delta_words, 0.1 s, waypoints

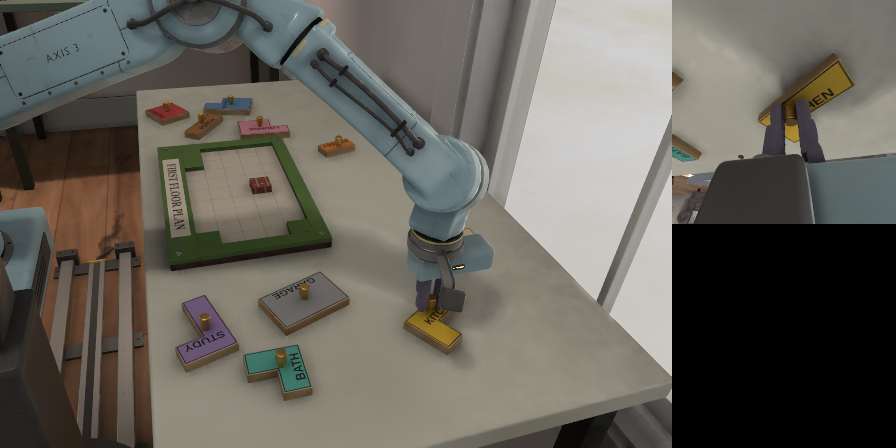R 142 509 567, 1 100 0, 96 -1 29, 12. Base. Camera 537, 2 57 82, 100 -4 0

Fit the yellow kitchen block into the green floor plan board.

R left 5 up 29 away 9 cw 6 close 12 B500500500
